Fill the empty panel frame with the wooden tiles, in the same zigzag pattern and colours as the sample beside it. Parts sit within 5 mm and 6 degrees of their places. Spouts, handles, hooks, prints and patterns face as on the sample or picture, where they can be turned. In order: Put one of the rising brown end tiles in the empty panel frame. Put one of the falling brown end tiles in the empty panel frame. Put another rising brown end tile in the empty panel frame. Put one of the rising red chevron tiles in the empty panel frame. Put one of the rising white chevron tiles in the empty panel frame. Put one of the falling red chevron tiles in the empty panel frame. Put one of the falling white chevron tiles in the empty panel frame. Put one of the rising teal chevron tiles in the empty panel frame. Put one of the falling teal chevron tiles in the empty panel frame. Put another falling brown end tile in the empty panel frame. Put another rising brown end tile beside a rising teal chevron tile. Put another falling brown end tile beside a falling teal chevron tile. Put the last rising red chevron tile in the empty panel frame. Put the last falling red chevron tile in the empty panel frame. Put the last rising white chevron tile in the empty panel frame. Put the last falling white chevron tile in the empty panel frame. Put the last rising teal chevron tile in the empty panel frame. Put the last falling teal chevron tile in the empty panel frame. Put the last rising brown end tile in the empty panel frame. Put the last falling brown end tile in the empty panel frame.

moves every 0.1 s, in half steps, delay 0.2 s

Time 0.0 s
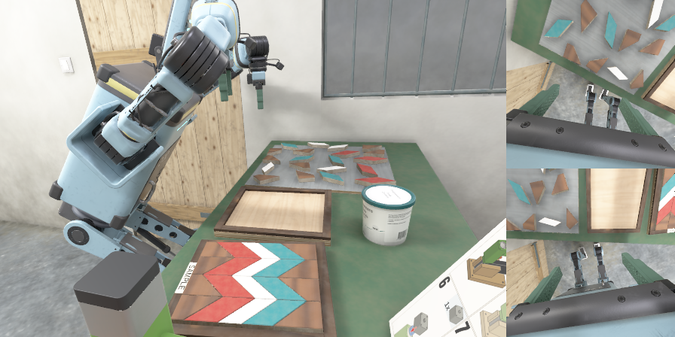C521 R478531479500600500498500400110e473502407 L504550550501600500498500400110e472516617

hold
R501500492
R504500478499500497500
R509500456499500493500
R512500434498500488500
R513500419496500488500e468518435
R515500415494500487500e463518436
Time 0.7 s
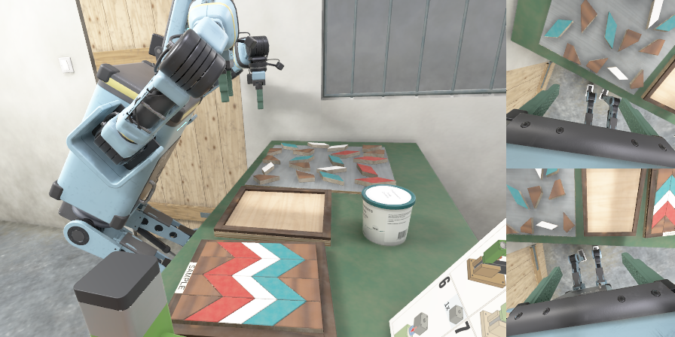C521 R479531474503600500498500400110e471504403 L504550550501600500498500400110e472516617

R515498415494500487500e463522438
R516500418497500486500e462528439
R516500418497500486500e460530443
R514500417496500488500e459530447
R514498417496500488500e452526448
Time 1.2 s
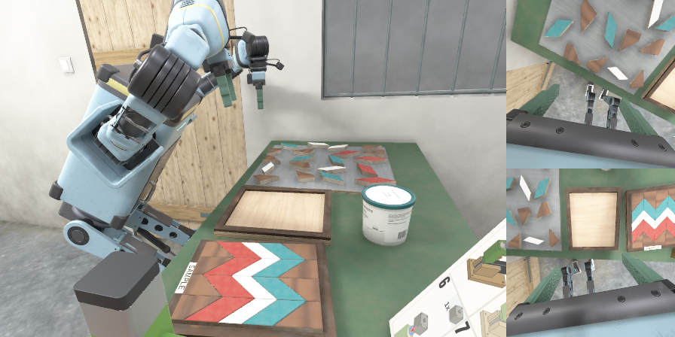C521 R484531450516599496498497400110e462510386 L504550550501600500498500400110e472517617

R516498418494500487500e445522450
R516500418494500487500e443524454
R516500418496500488500e444526458
R513498430498500488500e453526466
R509498450497500490500e468522477
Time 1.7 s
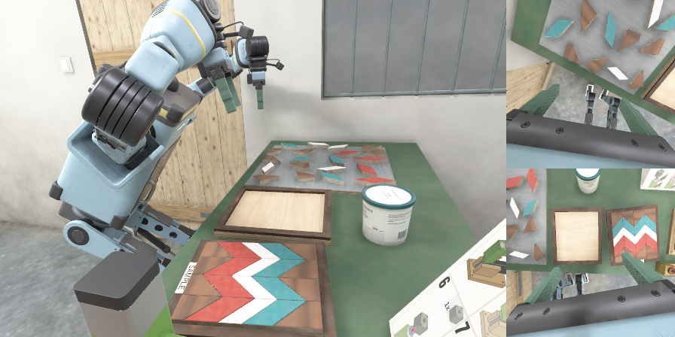C521 R488530428528596493497493400110e448517372 L504550550501600500498500400110e472517617

R504500474e483510489
hold
hold
R500500500
B500498495
B498493483
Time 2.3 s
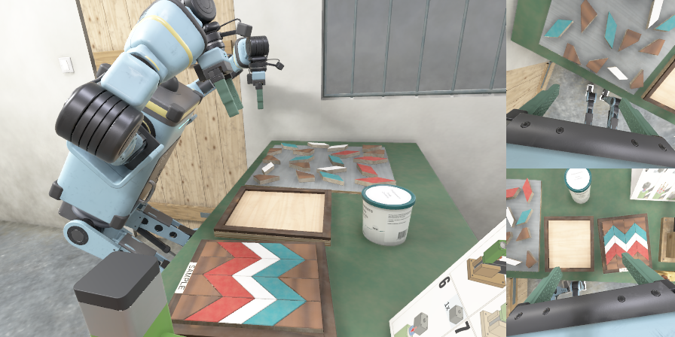C521 R489530418533594492497492400110e441522366 L504550550501600500498500400110e472516617

B497486467
B495479451
B494474439
B492471433
B492470431
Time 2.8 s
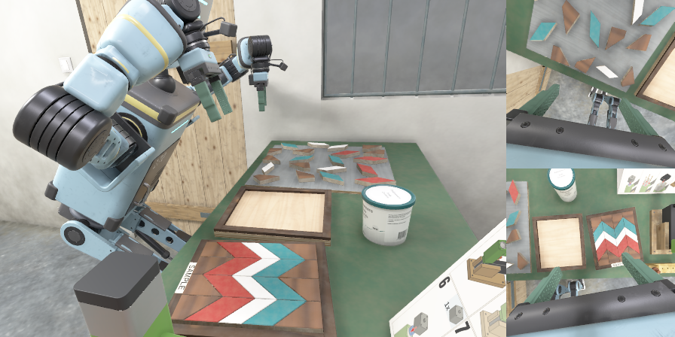C521 R482530408532594489490492401110e427522357 L506550539501600500491500400110e480516604

B493472434
B494475440
B495480453
B496486466
B498494484
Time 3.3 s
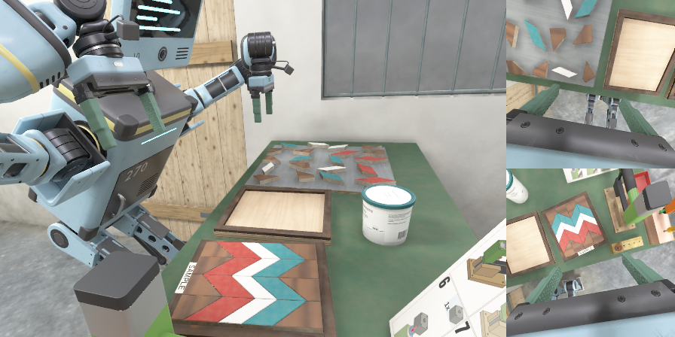C521 R448530371529594481464493407110e385522338 L505550490501600500465501406110e497516564

hold
hold
hold
hold
hold
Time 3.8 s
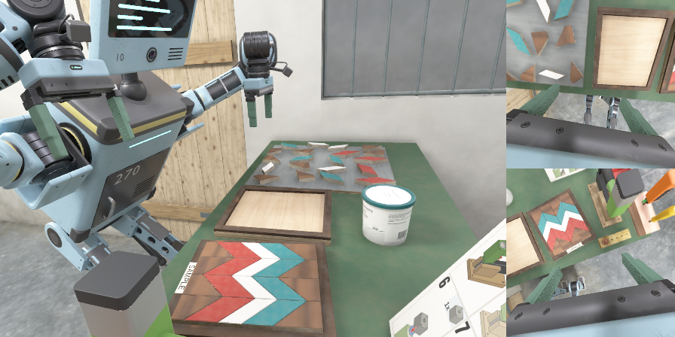C521 R439530364528594480459492409110e373522335 L503550480501600500459500409110e500516554

hold
L501500503
L500500504500500500460
L500502515500500500460
L503504531500500500461
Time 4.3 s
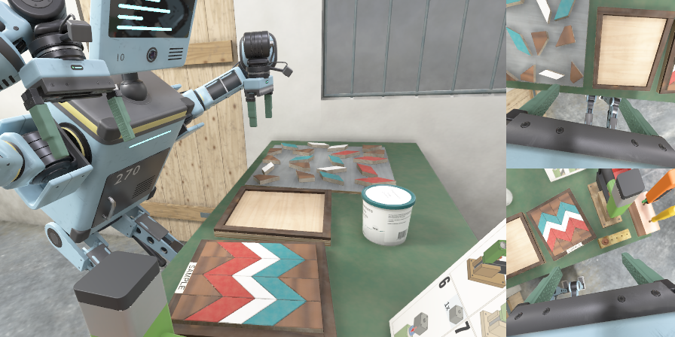C521 R439530364527594479459492409110e374522335 L503550480501600500459500409110e500516554

L503512553
L505520569500498500500
L505528579
L505534584
L505542584e462540578
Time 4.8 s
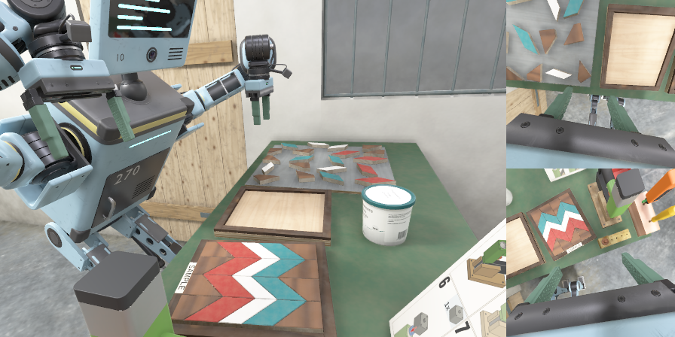C521 R439530364527594480459492409110e373522335 L504553491501600500460500408065e497521564

L505548584e457542575
L505552584e451546573
L504558586502498501500e446548571
L505562584
L505566584
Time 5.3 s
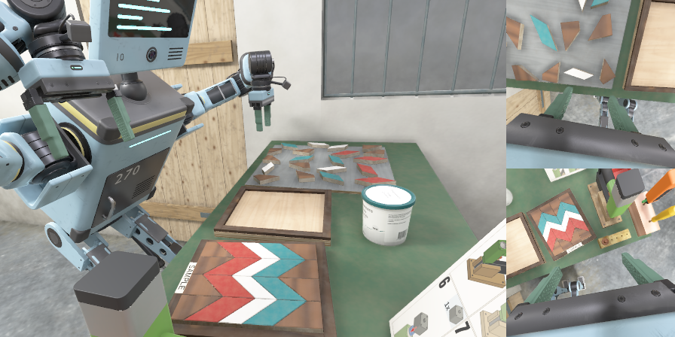C521 R439530364527594480459492409110e373522335 L505564513501600499460500408065e487532585

L504570586
L505572584
L505578579500498500500
L505578569
L503566551
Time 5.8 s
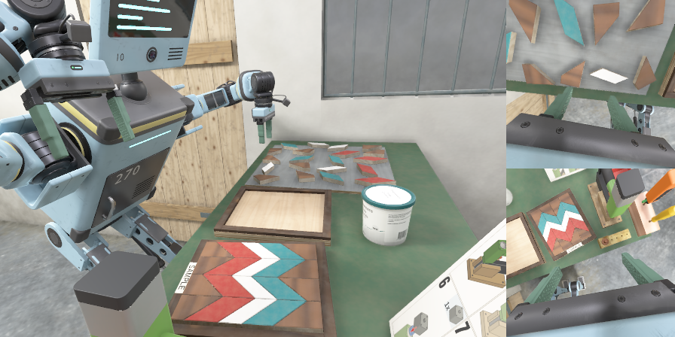C521 R439530364527594480459492409110e373522335 L507583536500600500461500408065e469545601

L501550530
L500530515
L500514504
L500506500
hold
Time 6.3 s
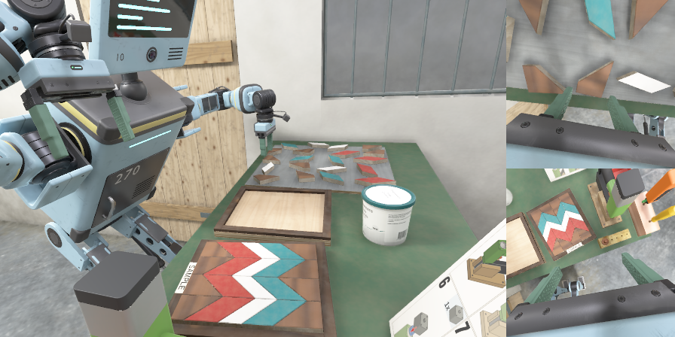C521 R439530364527594480459492409110e373522335 L508599548500600500461500408065e458550607

hold
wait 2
L502502501
L503506499500502500500
L503510499
L504512500500502500500
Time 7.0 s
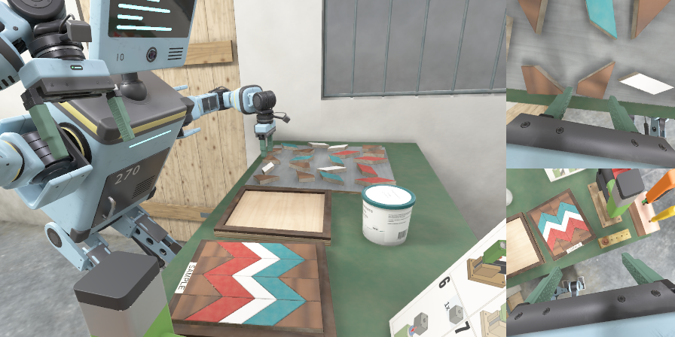C521 R439530364527594479459492409110e373522335 L508600548500600500461500408065e458550607

L504512500500502500500
L503510499500502500500
L503510499
L503512499
L500512500
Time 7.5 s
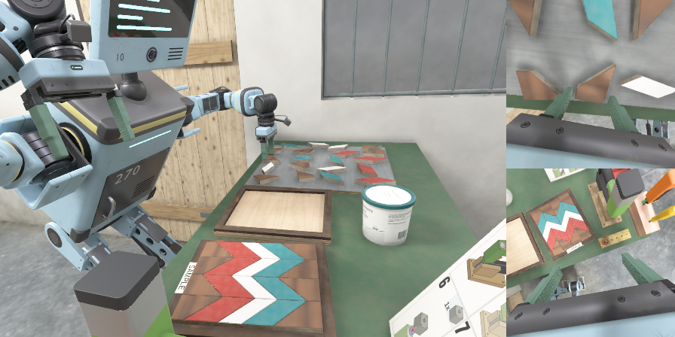C521 R439530364527594479459492409110e373522335 L509603548500600500460500409065e458549607

L500510500
L500510500
L500512500
L500510500
L500508500
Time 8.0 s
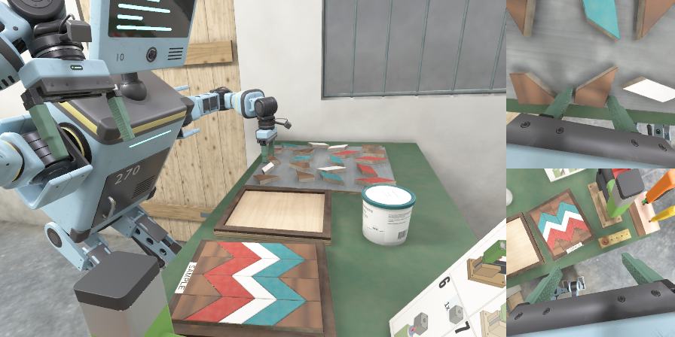C521 R439530364527594479459492409110e373522335 L509606548500600500460500409065e459549606

L500508500
L500506500
L500506500
L500500500
hold
hold
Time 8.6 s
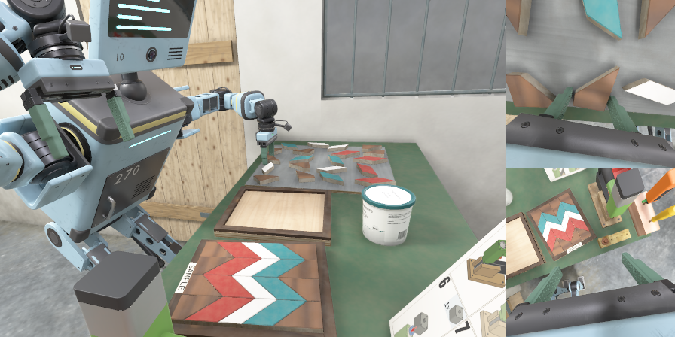C521 R438530364527594479459492409110e373522335 L509608548500600500460500409065e459549606

hold
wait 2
L499490502
L499482502500502500500
L500484500
hold
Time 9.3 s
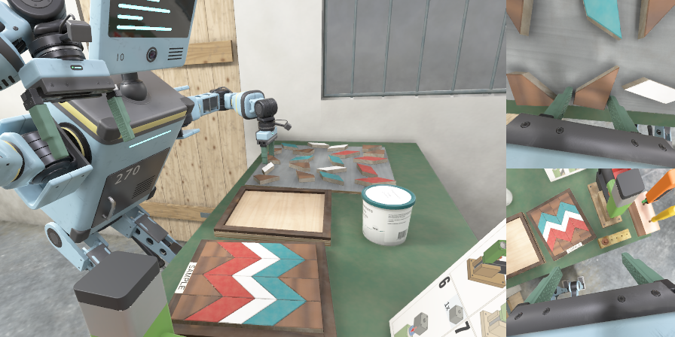C521 R439530364527594479459492409110e373522335 L509606548500600500459500409065e459549606

hold
L500500500502500501486
hold
hold
hold
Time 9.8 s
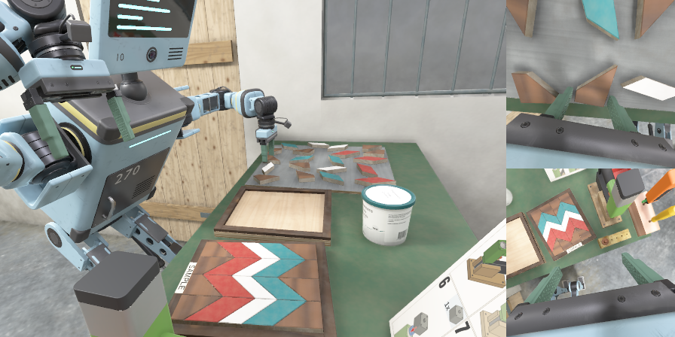C521 R439530364527594479459492409110e373522335 L509605548500600501459501409057e459549606

L500498500
L500490500500500500497
L500478500498500499497
L499468497
L497462490500498500500
L494468472502496501500
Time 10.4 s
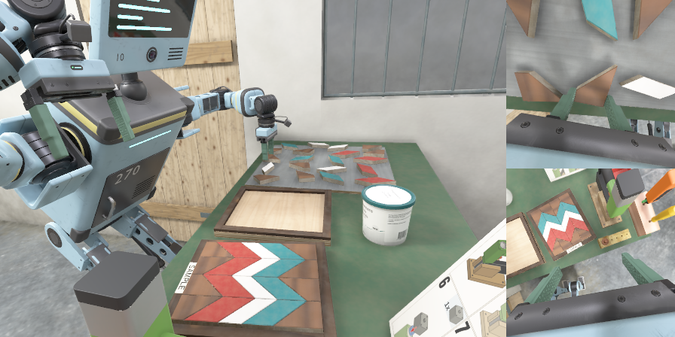C521 R439530364527594479459492409110e373522335 L509602548500600500459500409053e459549606

L489476452500496500500
L483486429500496500500
L477492411500494500500
L476498404499494502500
L476500404499494502500
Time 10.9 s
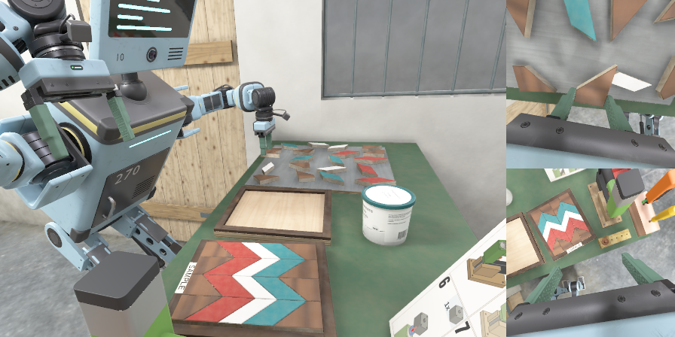C521 R439530364527594479459492409110e373522335 L506595538500600500462500408053e466547603

Re500500500 L476500404500494500500e576480440
L476500404498496499500e572478432
L476500404498496499500e571480425
L476500404499494502500e569484420
L476500404499494502500e564484411
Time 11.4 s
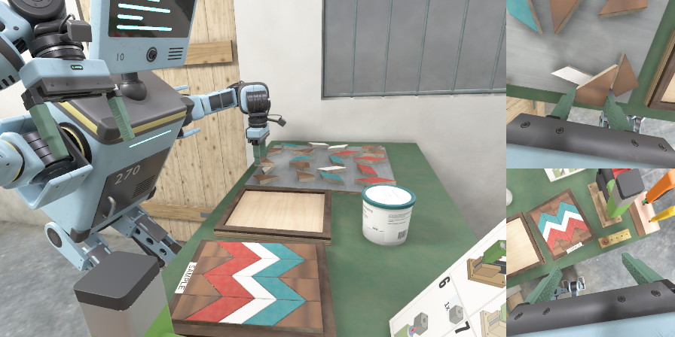C521 R439530364527594479459492409110e373522335 L500595512500600501466501406053e486543588

L476500404498494499500
L476500404498496499500
L477500407500496500500
L477504411500494500500e534492404
L481506423e523494415
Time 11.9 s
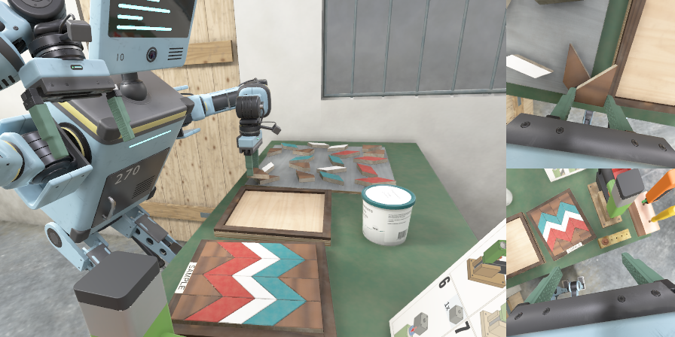C521 R439530364527594479459492409110e374522335 L493595486500600500471500404053e502539563

L486508443498496499500e514496439
L493508465
L496506483497498501500
L498506495
L500502500500500500500
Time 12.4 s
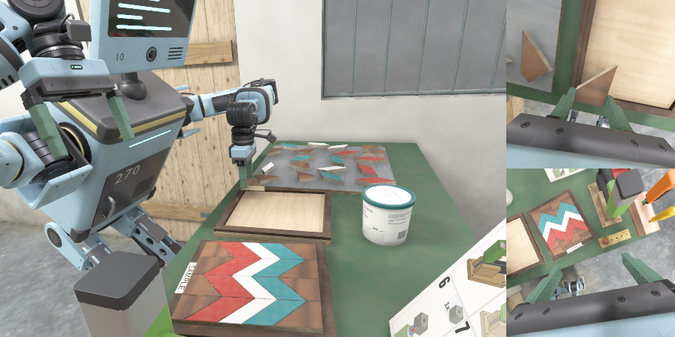C521 R439530364527594479459492409110e373521335 L489596468500600500475500403053e508538543

L500500500
hold
hold
hold
L500502500
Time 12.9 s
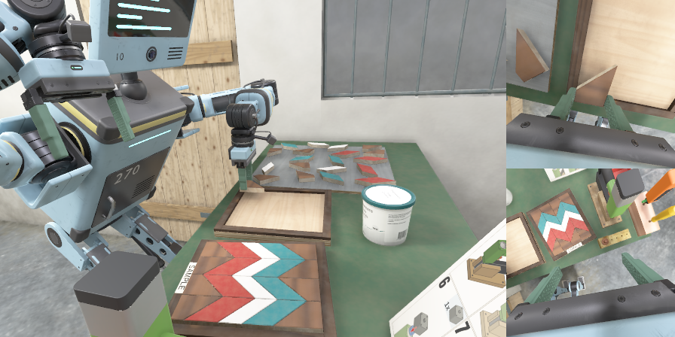C521 R439530364527594479459492409110e373521335 L488597468500600500476500403053e508538542

L503508499
L504512500
L502512501
L500510500
L500510500
L500508500
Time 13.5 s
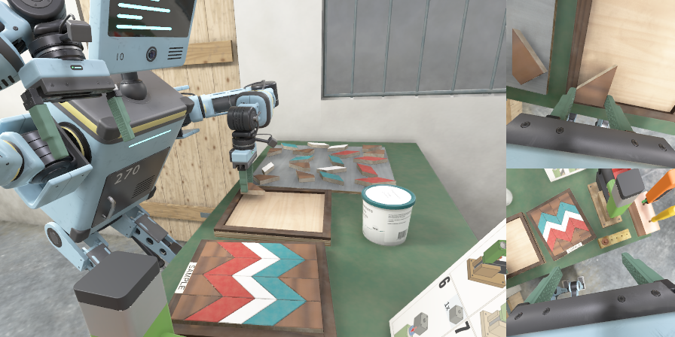C521 R439530364527594479459492409110e373521335 L489599468500600500476500403053e509539542

L500510500
L499510502
L499510502
L499508502
hold
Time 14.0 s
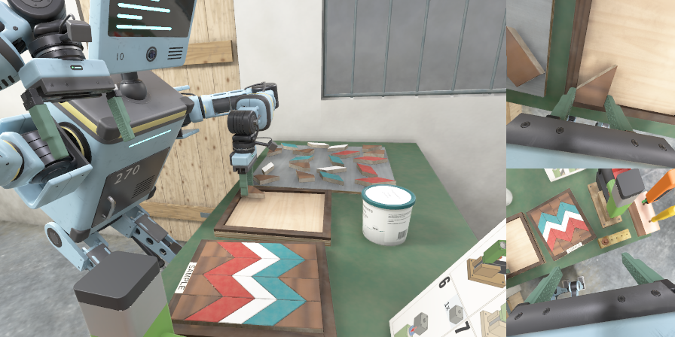C521 R439530364527594479459492409110e373521335 L489602468500600500476500403053e509541542

hold
L500500500500500500506
hold
hold
L500494500
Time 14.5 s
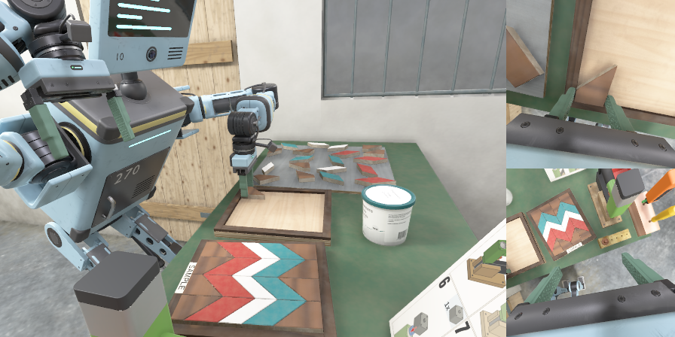C521 R439530364527594479459492409110e373521335 L489603468500600500476500403056e509542542

L501484503500500500506
L508474512500502500500
L516472524500504500500
L529478542500506500500
L543486560500508500500e481494574
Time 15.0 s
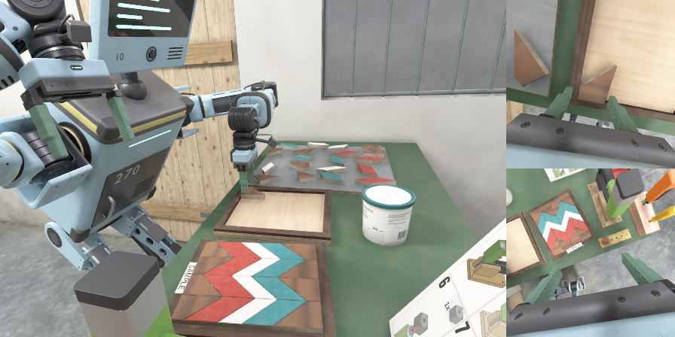C521 R439530364527594480459492409110e373521335 L490599470500600500475500403065e508540544

L552492575500508500500e474500582
L553496582500508500500e467504588
L555498584500508500500
L557500583500508500500
L556502581502508501500
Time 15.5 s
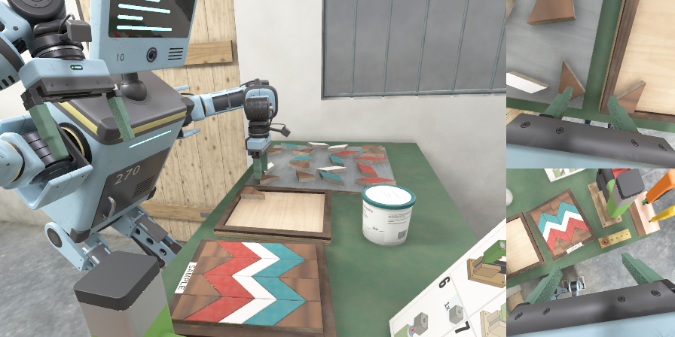C521 R439530364527594480459492409110e374522335 L502596488500600499468499405065e503540563

L557502583503508499500
L557500583501508498500
L557500583500508500500
L555500584500508500500e463502543
L555500583501508498500
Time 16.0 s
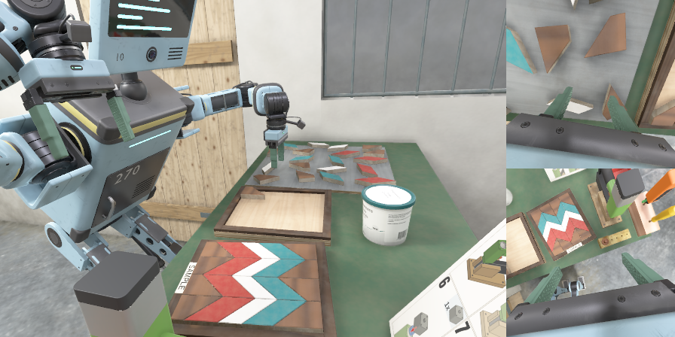C521 R439530364527594480459492409110e373522335 L518596510500600500461499408065e492543581

L556500581501508498500
L557500583502508501500
L555500583500508500500
L555500583501510498500
L555502584501510498500
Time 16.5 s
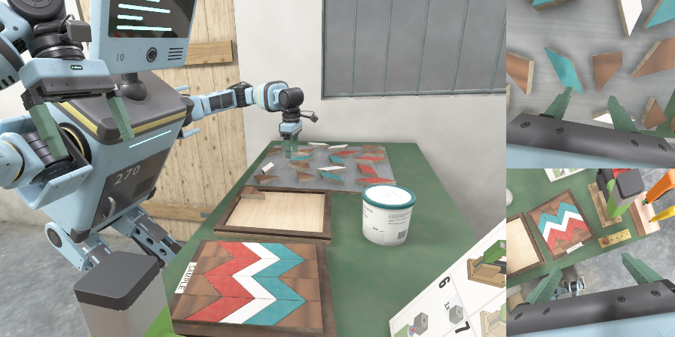C521 R439530364527594479459492409110e373522335 L533596532499600500454499411065e483545590

L555500583501508498500
L554504580502508501500
L548512569502508501500e506498496
L539518554501508498500e506496496
L526520536501506498500
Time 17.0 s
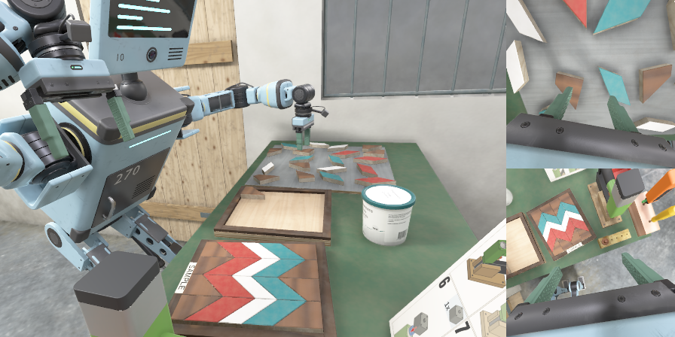C521 R439530364527594479459492409110e373522335 L548597554499600500447499416065e481546593

L515518521
L505512509
L502506501
hold
hold
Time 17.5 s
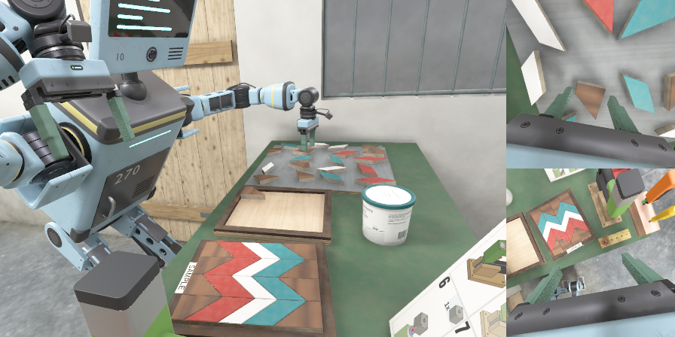C521 R439530364527594479459492409110e373522335 L553601561500600500444500417065e482546592

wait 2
L501508503
L503514503
L501514503
L500512500
hold
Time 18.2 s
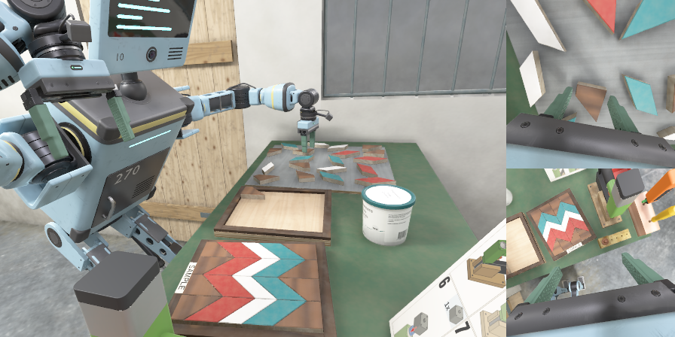C521 R439530364527594479459492409110e373522335 L553603562500600500444500417065e482546592

L500504500
L500502500500500500486
L500500500
hold
hold
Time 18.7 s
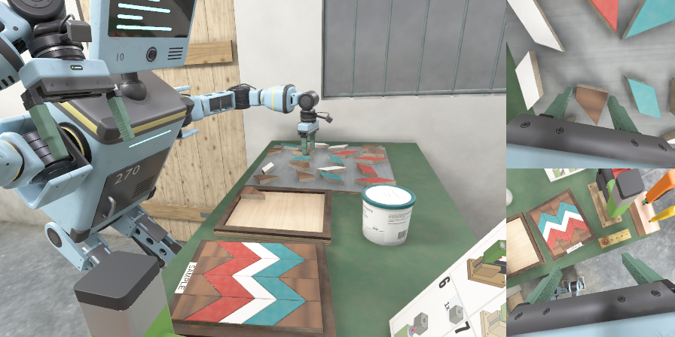C521 R439530364527594479459492409110e373522335 L553604562500600500444500417064e482547592

hold
L500490500
L501478498
L499468497500504500500
L496466494500512500500
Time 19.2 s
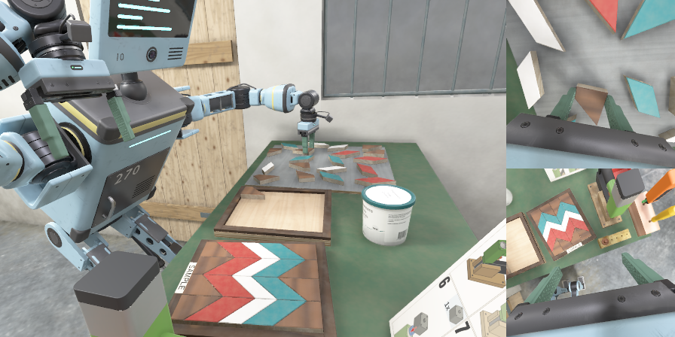C521 R439530364527594479459492409110e373522335 L553603562500600500444500417054e482547592

L491470486500522500500
L484478474500532500500
L477484461500536500500
L470492451500538500500
L468498446499538502500
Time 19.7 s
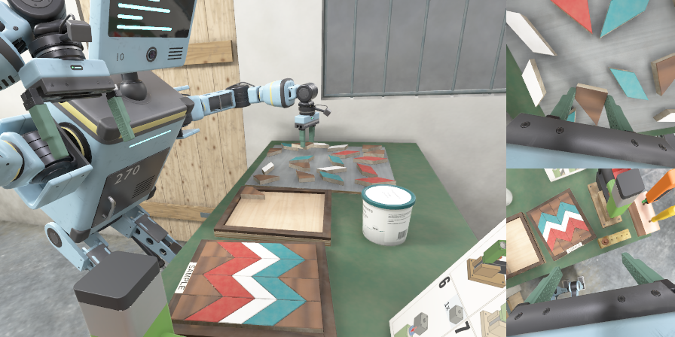C521 R439530364527594479459492409110e373522335 L550595557500600500429500429054e482545592

L467500448499536502500
L468500446500536500500
L468500446498536499500e505494498
L468500446497538501500e507492494
L467498448499538502500e510494491
